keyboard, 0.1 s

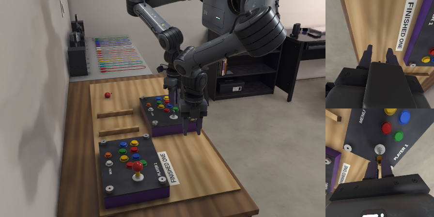R 47 576 1166, 0 100 0, 58 0 81, 14. L 106 579 924, 0 100 0, -100 0 -9, 40. Base. Camera 720, 0 46 89, 100 0 0

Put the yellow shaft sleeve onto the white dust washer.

R> f9 x5
